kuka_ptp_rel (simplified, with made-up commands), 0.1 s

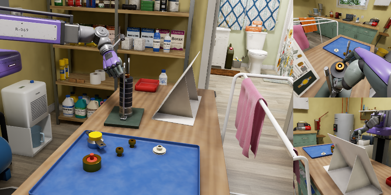R joints -34 84 40 -47 -76 130, 620 213 192, 51 12 -85, 23 -97 0, 28, tips 15 12 122, 15 78 123, 7 32 77, -8 29 70, -17 30 61. Torso joints 705. Base. Camera 908 -838 503, -17 92 -34, 98 19 5

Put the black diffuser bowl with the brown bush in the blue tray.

PTP_REL {A1 0.00, A2 0.87, A3 -0.7, A4 0.16, A5 -0.59, A6 -0.66}
GRIP(13.3)
SET_middle({middle_x 0.0, middle_y -0.4, middle_z -1.3})
SET_ring({ring_x 0.1, ring_y -0.7, ring_z -2.1})
